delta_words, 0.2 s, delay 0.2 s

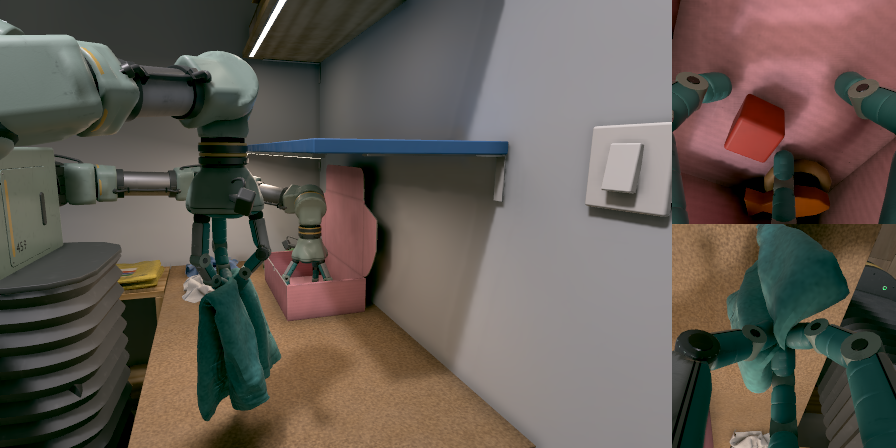R -139 169 526, 0 100 0, -100 0 3, 3, tips 0 -12 145, 8 4 143, -7 4 143. L -66 368 1057, 0 100 0, 20 0 98, 80, tips 0 48 147, 42 -25 147, -41 -24 147. Base. Camera 385, 0 17 99, 100 -1 0

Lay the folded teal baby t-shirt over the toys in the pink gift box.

R right 0 open 8t500519488i478488483m522488483 L right 4 down 2 near 36 tipaway 0 open 3t500500500i500501500m498497500 B500500500
